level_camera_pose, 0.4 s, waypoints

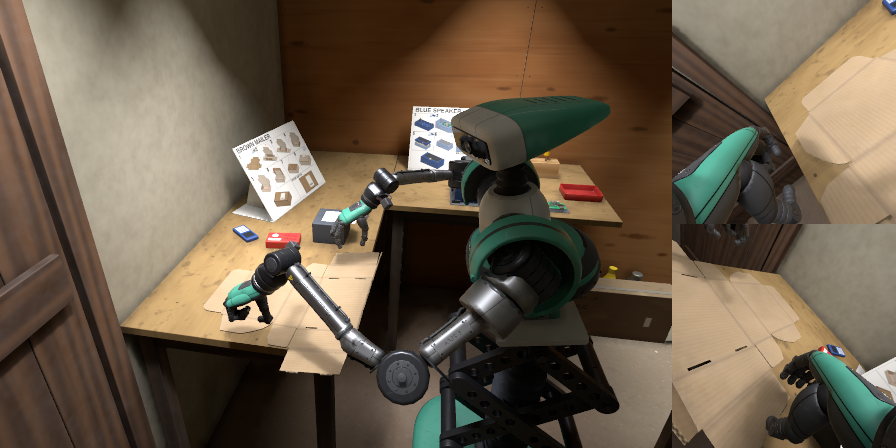R 36 704 1215, -1 100 0, -99 -1 -12, 55, tips 15 12 124, 21 82 125, 4 82 125, -12 83 122, -28 84 109. L -215 700 845, -1 100 -1, 96 0 -29, 27, tips 17 -18 106, 17 -76 108, 6 -44 74, -10 -40 66, -22 -39 60. Base. Camera 1572, -1 46 89, 100 1 0
R509676554499600500401499488055t500500500i500500500m500500500r500500500l500500500 L446675461499600499596500471027t500500500i500500500m500500500r500500500l500500500 B500500500

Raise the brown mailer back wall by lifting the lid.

R509682554498600500401498488055 L446680461498600500596502471027i500501499r499500500
